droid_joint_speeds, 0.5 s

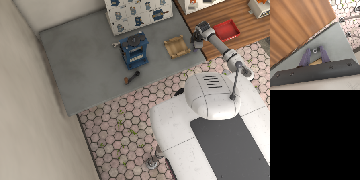R joints 90 86 -97 101 -96 85 -55, 628 -325 14, -1 0 -100, -92 40 1, 32. Torso joints 648. Base. Camera -6 351 1587, 31 -12 -94, -39 -92 -1

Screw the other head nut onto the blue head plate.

[0.00, 0.00, 0.00, 0.00, 0.00, 0.00, 0.01, 1.00, 0.000, 0.000, 0.000, 0.000]
